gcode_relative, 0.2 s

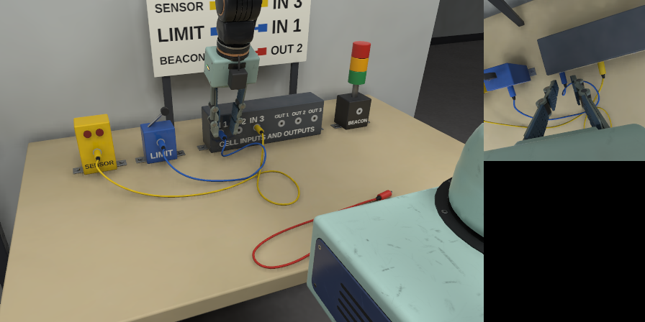R 661 53 882, 27 1 -96, 0 -100 -1, 32. Base. Camera -132 315 1250, 82 -31 -48, -36 -93 0

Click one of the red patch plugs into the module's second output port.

G91 G1 X-24.8 Y-10.8 Z21.1 A-0.4 B0.2 C-4.3 S31.7
